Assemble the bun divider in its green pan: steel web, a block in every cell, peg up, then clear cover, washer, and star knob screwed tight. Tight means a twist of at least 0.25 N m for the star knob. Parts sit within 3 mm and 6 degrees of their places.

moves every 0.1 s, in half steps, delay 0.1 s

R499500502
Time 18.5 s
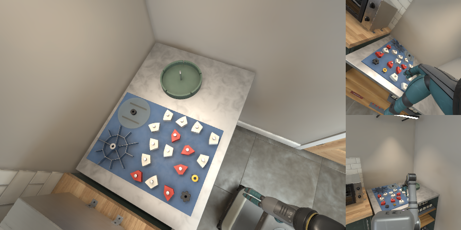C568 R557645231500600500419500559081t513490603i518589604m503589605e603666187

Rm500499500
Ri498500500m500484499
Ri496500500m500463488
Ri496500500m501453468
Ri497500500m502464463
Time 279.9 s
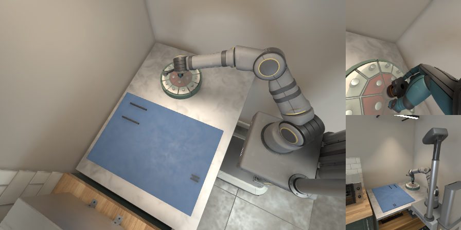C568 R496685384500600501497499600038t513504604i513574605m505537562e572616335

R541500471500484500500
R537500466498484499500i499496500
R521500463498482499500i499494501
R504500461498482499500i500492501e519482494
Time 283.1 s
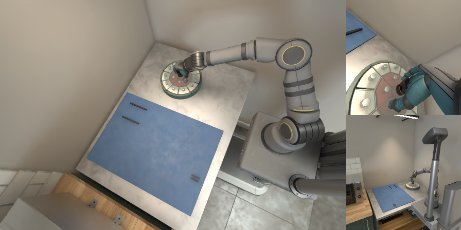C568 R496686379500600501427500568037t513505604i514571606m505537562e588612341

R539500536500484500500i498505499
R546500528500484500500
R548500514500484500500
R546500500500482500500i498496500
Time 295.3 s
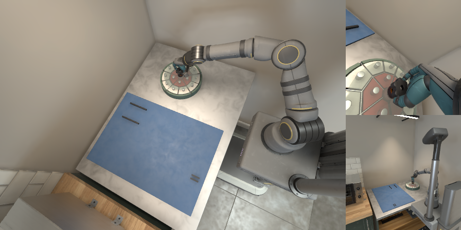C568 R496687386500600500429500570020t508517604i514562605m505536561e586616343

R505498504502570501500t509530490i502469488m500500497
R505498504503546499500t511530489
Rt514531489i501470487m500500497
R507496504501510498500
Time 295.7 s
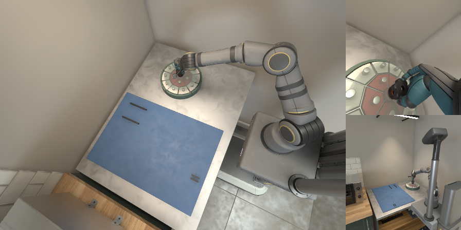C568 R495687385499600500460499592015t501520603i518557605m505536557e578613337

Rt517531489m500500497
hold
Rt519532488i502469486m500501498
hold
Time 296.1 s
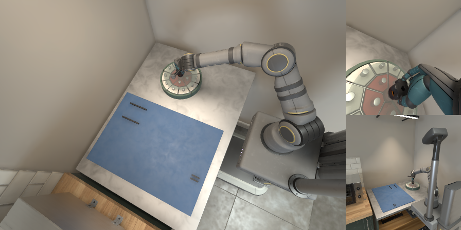C568 R495687385499600501463499593015t500520602i517557605m506536554e578613337

hold
Rt510518497i500483495
R509494505t500501500i501500500m500499501
Rt500499500i501501500
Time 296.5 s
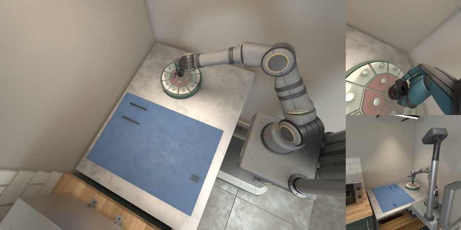C568 R495687385499600501463499593016t500519603i517558605m505537553e578613337

R507494504t500499500i500501500
R507494504t500499499i499501499
Rt500498500i499502500
Rt505490500i498510500m500500503
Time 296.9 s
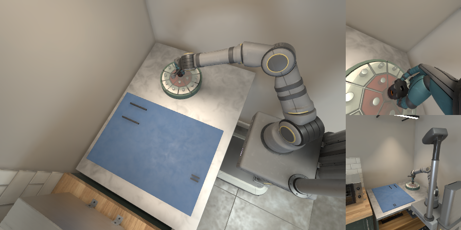C568 R495687385500600501464499593019t500517603i518560605m506536554e577613337

Rt510485501i495517500m500500505
Rt510489501i495517498m500500505
Rt507495501i496508499m500500505
Rt504500501i498499500
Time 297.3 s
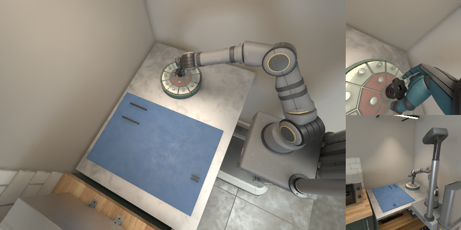C568 R496686386500600501464499593040t509504604i514578605m506536559e578613337

R501496498i499495501m500501503
R501476498e508496502
R501450498500498500500i500498500
R508418496498490499500
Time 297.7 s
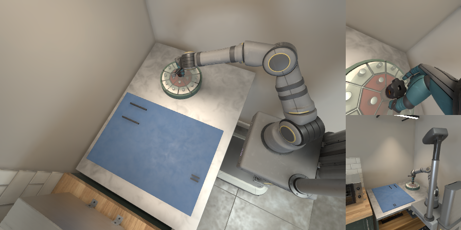C568 R496684386500600501464499593038t512505605i512574606m505537562e578613337

R516396489498480499500
R532386475498470499500
R542390463498464499500e575444470
R544410462498470499500e571452471
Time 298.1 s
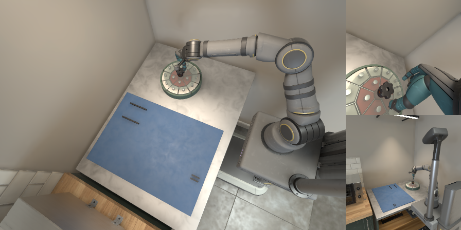C568 R499668383500600500454500589038t512505605i512573605m505537562e584607334

R538434466498478499500
R524462478
R512482489500494500500
hold
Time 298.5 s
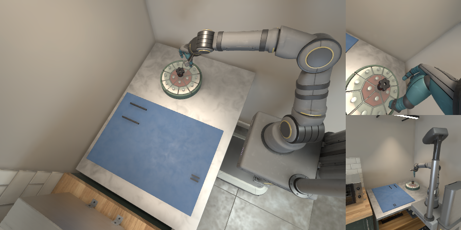C568 R505658378500600500444500583038t512505605i512573605m505537562e594600330

hold
hold
hold
hold
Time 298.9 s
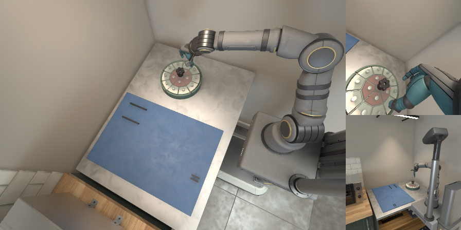C568 R505657378500600500443500582038t512505605i512573605m505537562e595599329

hold
hold
hold
hold
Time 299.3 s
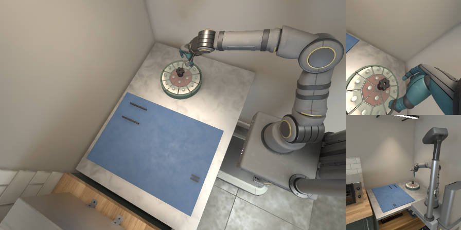C568 R505657378500600500443500582038t512505605i512573605m505537562e595599329

done
